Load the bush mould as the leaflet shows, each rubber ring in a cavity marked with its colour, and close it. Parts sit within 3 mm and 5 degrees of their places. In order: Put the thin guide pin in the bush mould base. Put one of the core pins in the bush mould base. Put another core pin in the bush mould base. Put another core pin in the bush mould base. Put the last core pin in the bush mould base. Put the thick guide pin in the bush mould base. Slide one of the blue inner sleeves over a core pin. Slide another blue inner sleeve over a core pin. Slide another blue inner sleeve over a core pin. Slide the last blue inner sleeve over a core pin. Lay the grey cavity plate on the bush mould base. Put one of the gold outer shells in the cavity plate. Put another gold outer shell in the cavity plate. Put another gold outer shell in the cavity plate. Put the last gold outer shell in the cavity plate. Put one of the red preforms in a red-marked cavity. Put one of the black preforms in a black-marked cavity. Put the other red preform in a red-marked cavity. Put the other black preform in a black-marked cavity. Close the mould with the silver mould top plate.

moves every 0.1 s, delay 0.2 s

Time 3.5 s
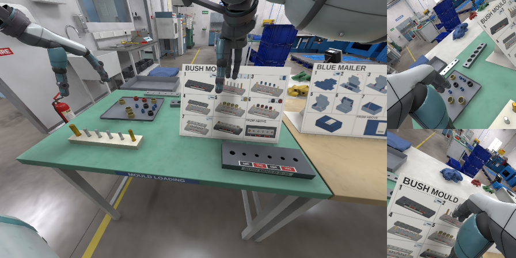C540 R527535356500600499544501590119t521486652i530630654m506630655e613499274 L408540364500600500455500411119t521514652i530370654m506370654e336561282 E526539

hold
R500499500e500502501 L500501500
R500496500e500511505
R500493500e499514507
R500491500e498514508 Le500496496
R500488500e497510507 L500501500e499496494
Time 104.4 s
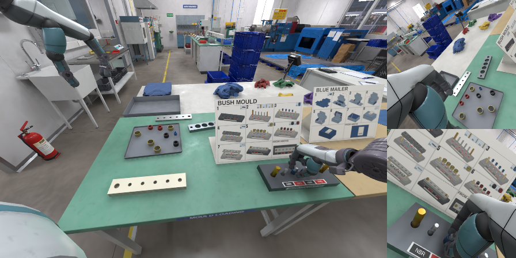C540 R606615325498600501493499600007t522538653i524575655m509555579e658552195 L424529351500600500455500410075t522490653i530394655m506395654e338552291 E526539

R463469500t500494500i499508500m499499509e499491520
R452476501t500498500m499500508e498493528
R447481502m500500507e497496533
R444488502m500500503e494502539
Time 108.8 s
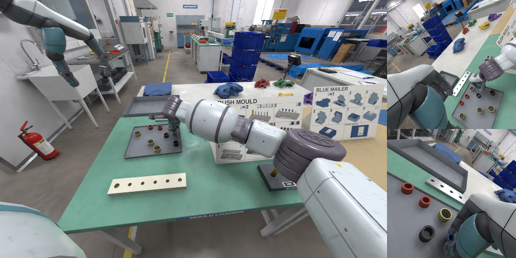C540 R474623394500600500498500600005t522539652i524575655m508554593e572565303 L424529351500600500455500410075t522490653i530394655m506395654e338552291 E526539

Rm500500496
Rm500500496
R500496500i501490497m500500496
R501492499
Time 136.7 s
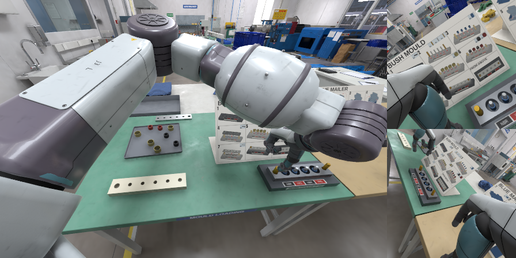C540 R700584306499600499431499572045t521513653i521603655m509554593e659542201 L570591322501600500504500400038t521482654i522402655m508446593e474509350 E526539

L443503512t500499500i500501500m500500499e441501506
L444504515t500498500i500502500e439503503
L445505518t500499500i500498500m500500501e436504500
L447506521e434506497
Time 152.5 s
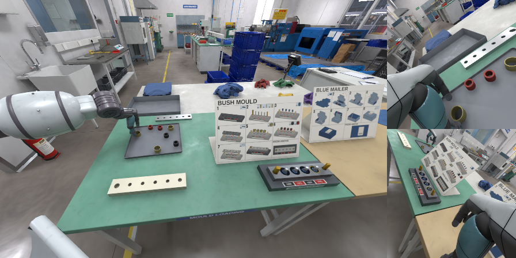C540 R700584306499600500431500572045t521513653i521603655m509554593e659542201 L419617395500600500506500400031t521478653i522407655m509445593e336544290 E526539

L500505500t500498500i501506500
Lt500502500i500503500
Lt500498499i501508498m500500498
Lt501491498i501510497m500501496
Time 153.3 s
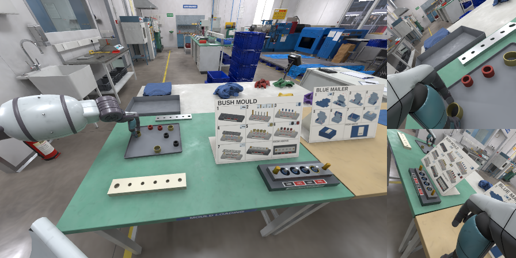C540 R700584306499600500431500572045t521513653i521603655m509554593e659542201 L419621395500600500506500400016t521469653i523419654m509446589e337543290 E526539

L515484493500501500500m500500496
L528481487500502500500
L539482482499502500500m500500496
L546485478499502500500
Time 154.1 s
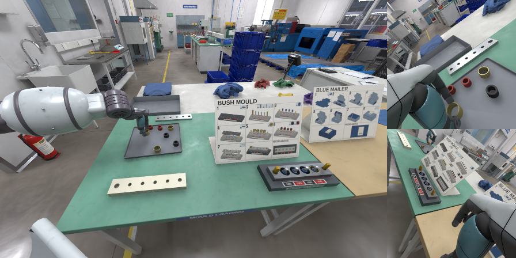C540 R700584306499600499431500572045t521513653i521603655m509554593e659542201 L438611385500600500503500400015t521468653i523418655m509446581e341540298 E526539

L551490473e525481535
L550490474500503500500e529480536
L550493473e532483538
L551492473499503500500e537482539
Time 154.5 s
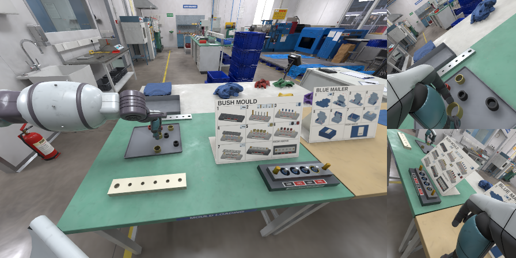C540 R700584306499600499431500572045t521513653i521603655m509554593e659542201 L459607374500600500500500400016t521468653i523418655m509445579e349534310 E526539

L551493473499503500500e540479539
L551493473499503500500e547479539
L551493473500502500500e549480538
Re500497499 L552493473500502500500e554483538
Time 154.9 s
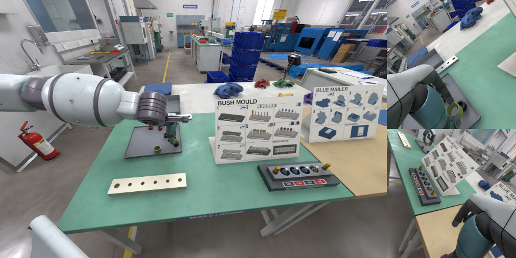C540 R700584306499600499431500572045t521513653i521603655m509554593e659542201 L479604363499600500496500400016t521468653i523418655m509445579e364527326 E526539

L552494474499503500500e557483534
L553494475499503500500e560485532
L552496476499503500500e562487528
L553494477500503499500e562488524
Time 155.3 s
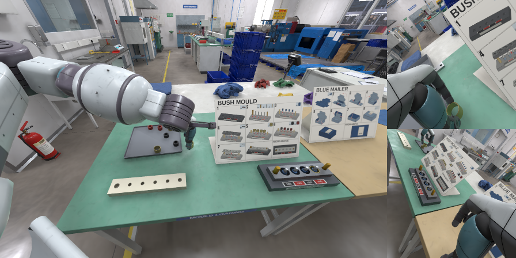C540 R700583306499600500431499573045t521513653i521603655m509554593e659542201 L499601352499600500493500400016t521468653i523418655m509445579e386519341 E526539

L553495477e563490521
L554496478500502499500e566491517
L554497479500503500500e567492513
L555496481500503500500e563493510
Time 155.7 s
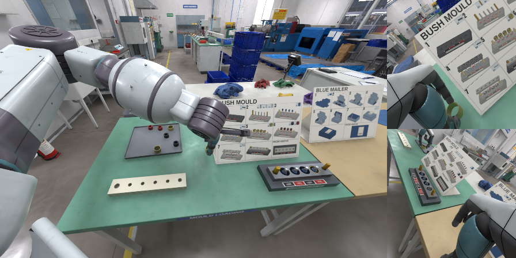C540 R700584306499600500431500573045t521513653i521603655m509554593e659542201 L520599342500600500489500401016t521468653i523418655m509445579e411515351 E526539

L555496482499503499500e562495505
L555497484499503499500e560497502
L555497485500503500500e559499500
L556498487500503500500e559501497
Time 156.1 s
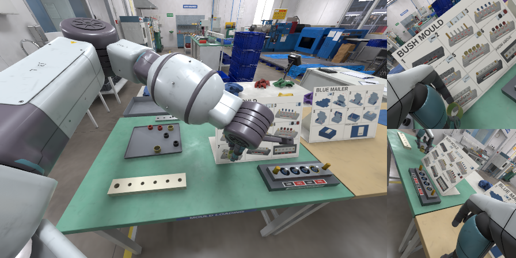C540 R700584306499600499431500573045t521513653i521603655m509554593e659542201 L542598334500600500486499401016t521468653i523418655m509445579e438511355 E526539

L557499488e557503495
L557499491500502499500e552501493
L556501492500503499500e550503491
L557500495501503499500e549504489
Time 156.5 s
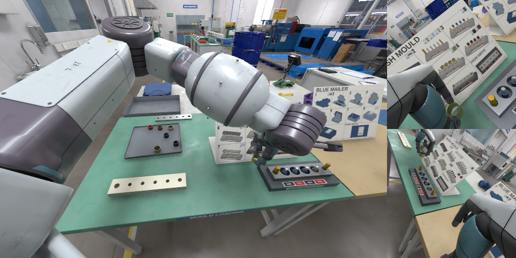C540 R700583306499600500431500573045t521513653i521603655m509554593e659542201 L565597328499600499482499402016t521468653i523418655m509445579e462511353 E526539

L557502496501503499500e547506488
L557504498500503499500e545510487
L557505501e544509485
L553508502500502499500e541512485
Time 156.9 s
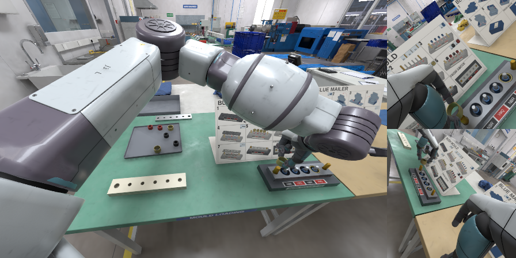C540 R700584306499600499431500572045t521513653i521603655m509554593e659542201 L588597325499600499479499402016t521468653i523418655m509445579e483513349 E526539

L548509504501502498500t502490498m500499499e536511486
L536512504
L523514504501501499500
L512511503
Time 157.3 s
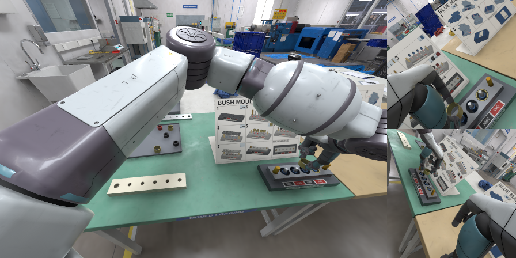C540 R700583306499600499431500573045t521513653i521603655m509554593e659542201 L609600325499600499476499403016t521468653i523418655m509445579e500517342 E526539

L504507502500501499500
hold
hold
hold
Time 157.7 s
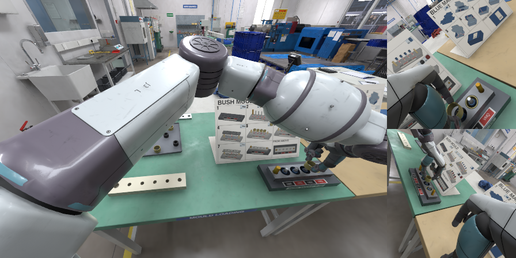C540 R700583306499600499431500572045t521513653i521603655m509554593e659542201 L616604325499600499475499403017t522468653i523418655m509444578e505521340 E526539

L500505501501500500500
L500510502501499500500
L500513501501498500500
L500511501501495499500
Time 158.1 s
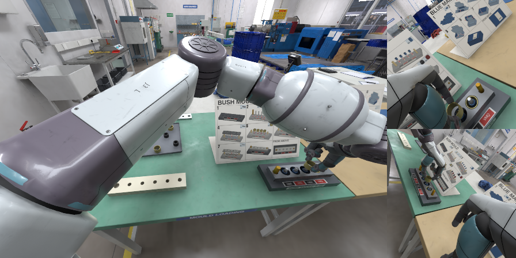C540 R700583306499600500431500572045t521513653i521603655m509554593e659542201 L616604326500600500474500403017t522468653i523418655m509444578e505521340 E526539

L500508500500489500500e510515496
L500505500500484500500e511524496
L500503499500481500500e512529495
L499504499500480500500e513533494
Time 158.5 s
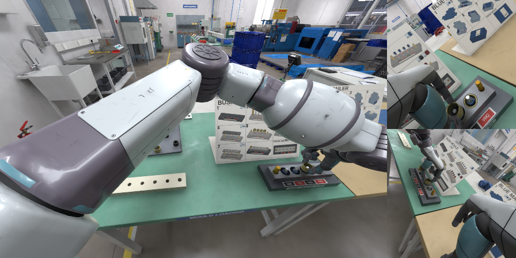C540 R700583306499600499431500572045t521513653i521603655m509554593e659542201 L616609326500600501482501402017t522468653i523418655m509444578e507525339 E526539

L500501500500480500500e514531492
L500502500500480501500
L500501499501480501500
L500502499501481501500
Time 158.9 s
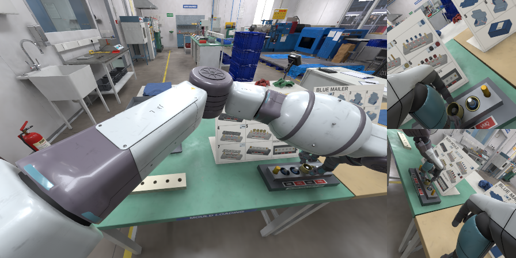C540 R700584306499600499431500572045t521513653i521603655m509554593e659542201 L616610326501600500509500400017t522468653i523418655m509444578e511538337 E526539

L500504500501486500500
L500505500500492500500
hold
L500501500500499500500
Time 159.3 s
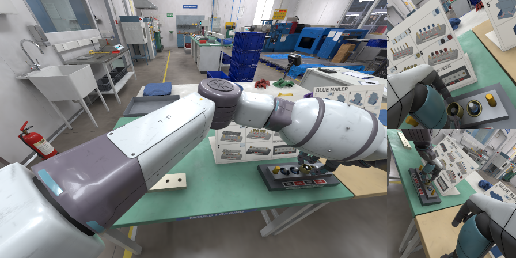C540 R700584306499600500431500572045t521513653i521603655m509554593e659542201 L616611326500600501534501406017t522468653i523418655m509444578e517543333 E526539

hold
hold
L500501500t500492498i501508498
Lt500497499i500503499
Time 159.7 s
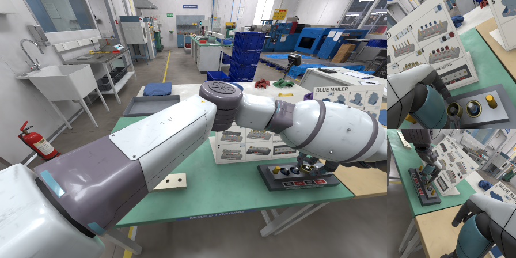C540 R700584306499600500431500572045t521513653i521603655m509554593e659542201 L616612326500600501537500407017t522468653i523418655m509444578e518544333 E526539

Lt500501500i500499500
L500501500
Li500499500
Lt501500500i500498500
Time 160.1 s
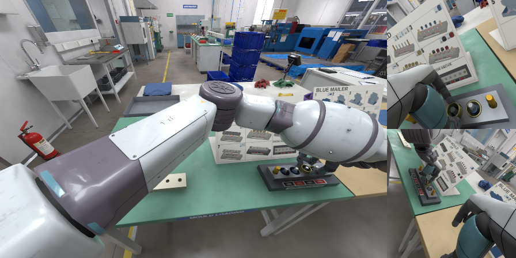C540 R700584306499600500431500572045t521513653i521603655m509554593e659542201 L616612326500600501536501407019t522470653i523418655m509444578e518544333 E526539

L500498500t500503500i499496500
L498494500t500507500i499490500m500501504
L491486500t499510500i498489500m500502509
L482480499500502500500i499491500m500502509
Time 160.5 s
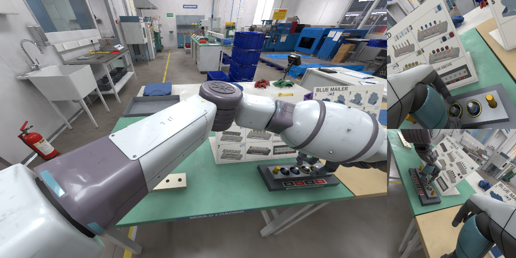C540 R700584306499600499431500572045t521513653i521603655m509554593e659542201 L616612326500600501536501407022t522472653i522415655m509444579e518544333 E526539

L467479498500503500500t500504500m500501509e473483519
L455482497500504500500t500501500m500500506e464468523
L447486497499504501500e459450522
L444489497499505501500e459442517
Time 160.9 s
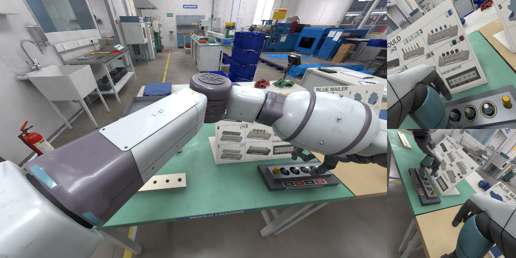C540 R700584306499600500431499572045t521513653i521603655m509554593e659542201 L607605325501600501534501406034t521480653i521405655m509446590e511540337 E526539

L443491498499505501500m500500501e456456516
L442494499499505501500e452475517
L442497502499505501500e449485518
L442497504499505501500e450472511
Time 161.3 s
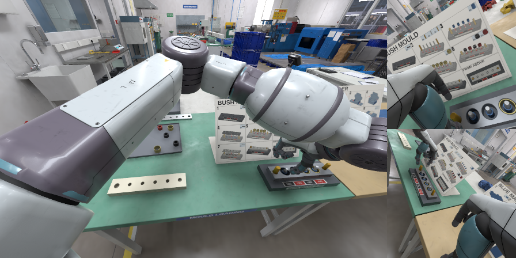C540 R700583306499600500431499572045t521513653i521603655m509554593e659542201 L585600324501600501527501404035t521480653i521404655m509446592e495520346 E526539

L442499505499506501500e449471508
L443498506499506501500e445480508
L443499508499506501500e440492509
L443501511499505501500e438497507
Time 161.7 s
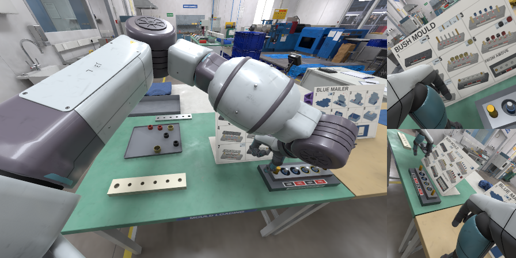C540 R700584306499600500431499572045t521513653i521603655m509554593e659542201 L562600326501600501519501402035t521480653i521404655m509446593e474511351 E526540

L444501514500506501500e435497504
L445503516500506501500e433501501
L446503519500507501500e428502497
L447503522500507501500e424512494
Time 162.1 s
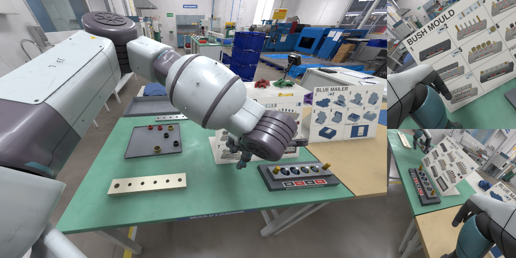C540 R700584306499600500431499572045t521513653i521603655m509554593e659542201 L539600331500600500511500401035t521480653i521404655m509446593e449509354 E526539

L448504525500507501500e422516489
L450505528500507500500e423515483
L452506531500507500500e423513478
L455504534500508500500e427512473
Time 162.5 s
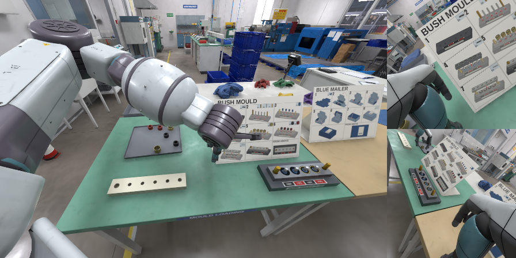C540 R700583306499600500431499572045t521513653i521603655m509554593e659541201 L518601340500600500501500400035t521480653i521404655m509446593e419512352 E526539

L456507537500508500500e432513469
L458507539500508500500e439517468
L461507541500508500500e445517468
L463506544501508500500e452513469
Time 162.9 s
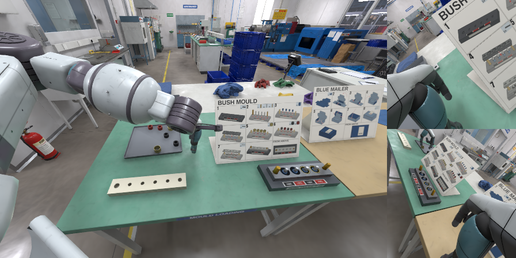C540 R700583306499600499431499572045t521513653i521603655m509554593e659541201 L500603354500600500489500401035t521480653i521404655m509446593e389517342 E526539

L464511544500509500500e459515471
L467507547500509499500e467515474
L468508548500509500500e475511479
L469510548501509500500e482510484
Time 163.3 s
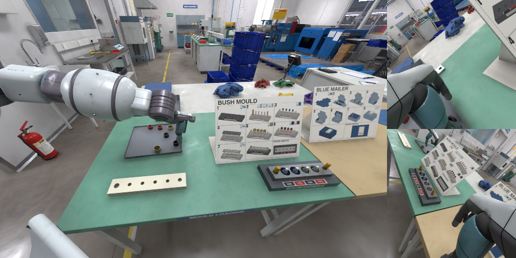C540 R700583306499600500431499572045t521513653i521603655m509554593e659542201 L485606372499600500477499403035t521480653i521404655m509446593e369524330 E526539

L472510549501509499500e486508487
L474510549500509499500e491505492
L477511545500508500500e497505498
L481509539501507500500e501503501
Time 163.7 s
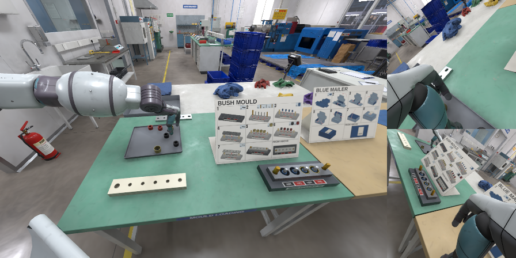C540 R700583306499600500431499573045t521513653i521603655m509554593e659541201 L474611392500600499465499406035t521480653i521404655m509446593e361528323 E526539

L486511528501506500500e501505502
L491510519e500508502
L496506510
hold
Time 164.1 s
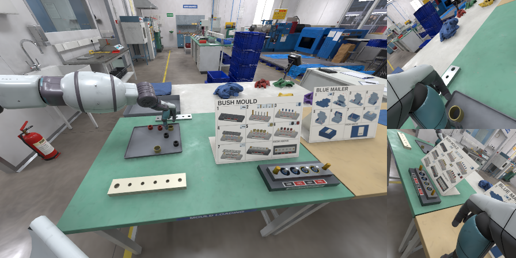C540 R700584306499600499431500572045t521513653i521603655m509554593e659542201 L467615406499600499456499410035t521480653i521404655m509446593e361530323 E526539

hold
L500500499500501500500
hold
hold
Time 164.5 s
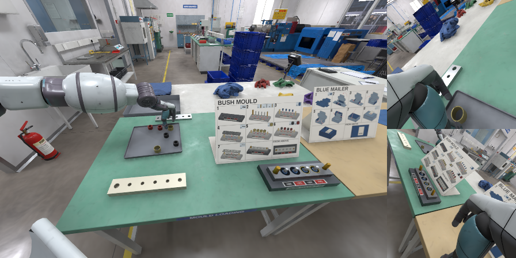C540 R700583306499600500431500572045t521513653i521603655m509554593e659542201 L466616408499600500456499410035t521480653i521404655m509446593e361531323 E526539

hold
L500506500t500496500i500504500
L500512500t500493500i501507500
L500516500t500490500i501510500
L500514500t500489500i501511500
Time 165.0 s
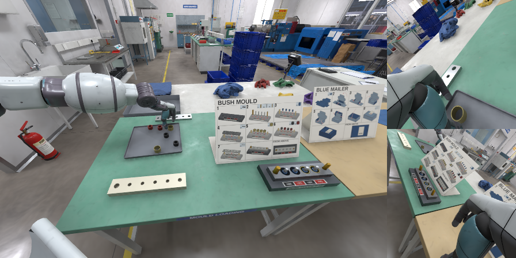C540 R700583306499600500431500572045t521513653i521603655m509554593e659542201 L466616408499600500455499411034t521480653i521404655m509446593e361531323 E526539

L500509500t500490500i501505500
Lt500497500i501505500
Lt500501499
Lt501497498i501508498m500500498
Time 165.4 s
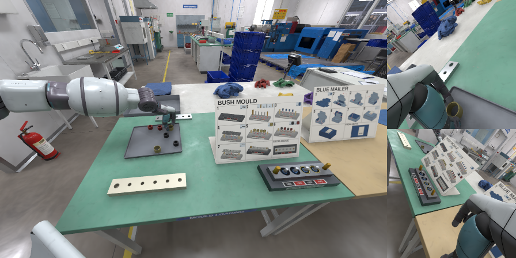C540 R700583306499600499431500572045t521513653i521603655m509554593e659542201 L466622408499600499455499411017t521468653i523416655m509446593e361532324 E526539

Lt501491498i501511497m500501496
L500500500t501488498i501510497
L500496500m500500496
L501491498i501510498m500500496
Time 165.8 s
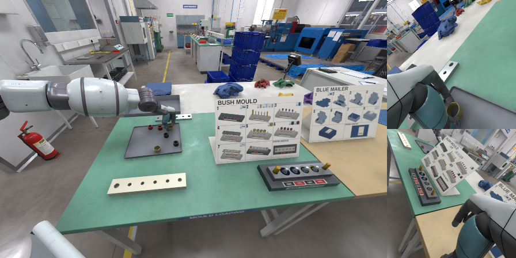C540 R700583306499600500431500572045t521513653i521603655m509554593e659542201 L466622408499600500455499411016t522469653i523419654m509446591e362532324 E526539

L503484491m500500496
L508479482m500500496
L514477470500499500500
L519478460500498500500m500500496e494497493
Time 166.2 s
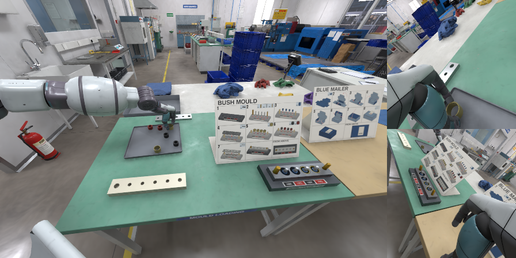C540 R700583306499600499431500572045t521513653i521603655m509554593e659542201 L466619406499600500455499411015t522468653i523418655m509447586e361532323 E526539

L523482453500498500500e498495496
L526483452500498500500e500494500
L529486452500498500500m500499498e507494506
L531488453499498500500e512494511
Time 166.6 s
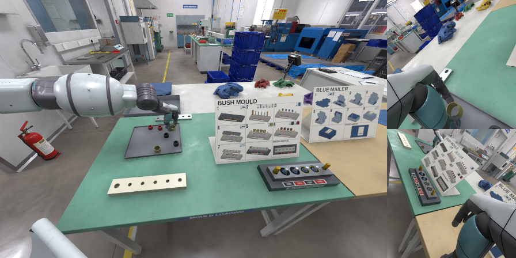C540 R700583306499600500431499572045t521513653i521603655m509554593e659542201 L473610392500600500457500410015t522468653i523418655m509446581e358531321 E526539

L534488454499498500500e517491516
L536488456499498500500m500498499e524489521
L539489457499498500500e529486525
L541491459499498500500e537484529
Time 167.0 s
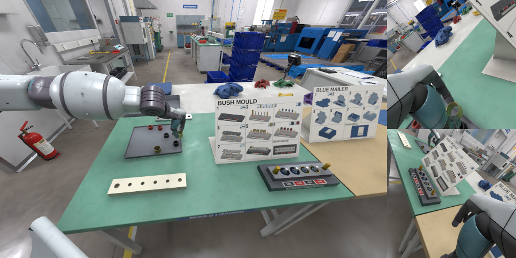C540 R700584306499600499431500572045t521513653i521603655m509554593e659542201 L485605373500600500460500408016t522468653i523418655m509446579e362529324 E526539

L543492462499498500500e544483531
L545490465500498500500
L546493467500498501500
L549492469500498501500e564482532
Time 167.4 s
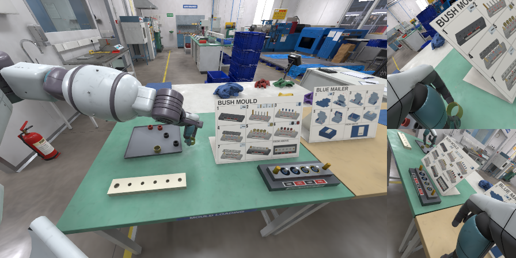C540 R700583306499600500431499572045t521513653i521603655m509554593e659542201 L501600356501600500463500407016t522468653i523418655m509444579e376522335 E526539

L551493472499498500500e569482528
L552494475499498500500e570485524
L553495478499498500500e570489520
L554495480500498500500e571491516
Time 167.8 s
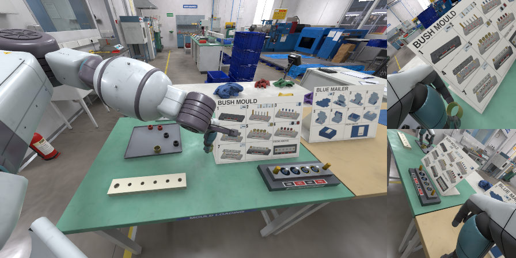C540 R700583306499600500431500572045t521513653i521603655m509554593e659542201 L520597343500600500466500406016t522468653i523418655m509444579e401516347 E526539

L555496482e571493511
L555497484500498499500e567494507
L556497487500498499500e566496503
L556498489e563498500
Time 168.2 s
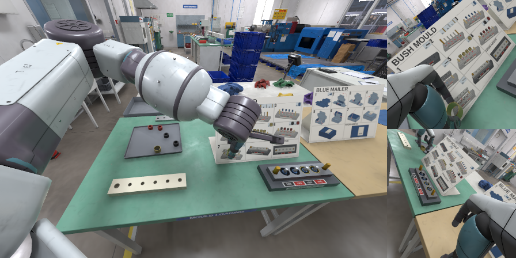C540 R700584306499600499431500572045t521513653i521603655m509554593e659542201 L541596334499600500468500405016t522468653i523418655m509444579e430512354 E526539

L557500491500499500500e561502498
L557501492500498500500e559502495
L557501493500498499500e558505492
L556503494501498499500e556507490
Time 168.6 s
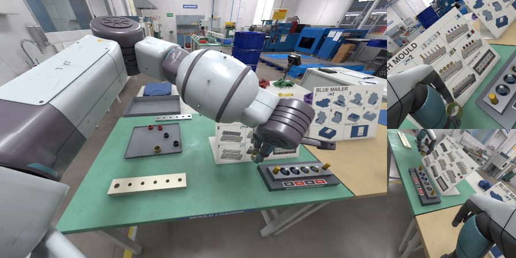C540 R700584306499600499431500572045t521513653i521603655m509554593e659542201 L564595329499600500471500404016t522468653i523418655m509444579e456511354 E526539

L556505496e554509488
L555509497500499499500e550509487
L550512498500499499500e544511487
L542513499e538511488
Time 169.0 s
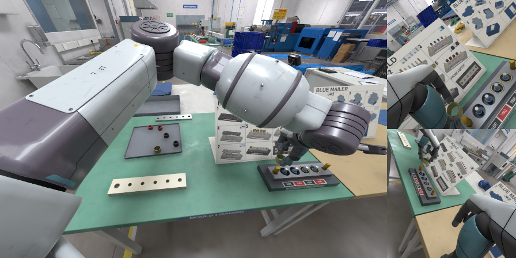C540 R700583306499600500431500573045t521513653i521603655m509554593e659542201 L587596327499600500474500404016t522468653i523418655m509444579e479513350 E526539

L527517499
L515514500
L505511501
L501504501
